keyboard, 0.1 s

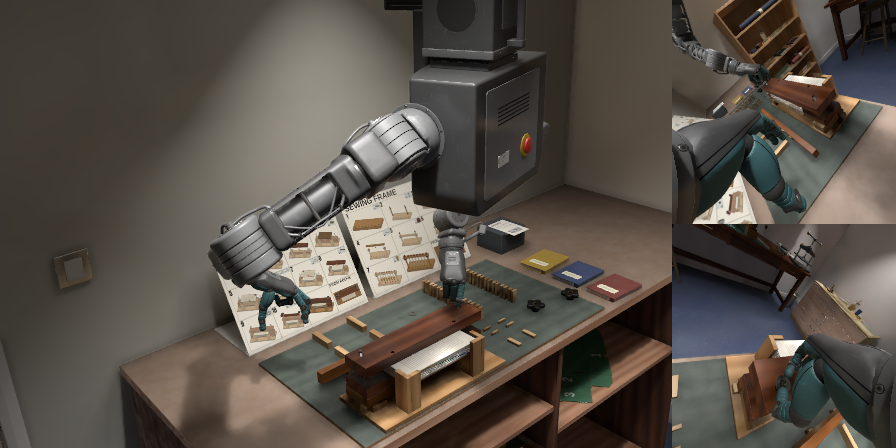R 252 912 1602, 0 100 0, -13 0 -99, 9, tips 17 30 107, 18 64 108, 6 45 64, -10 42 57. L -177 858 1470, 0 100 0, -95 0 -30, 87, tips 15 4 124, 23 -97 126, 6 -98 125, -10 -40 66. Base. Camera 1059, -2 39 92, 100 6 0

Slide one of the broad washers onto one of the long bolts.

R> f1 x9 L> x1
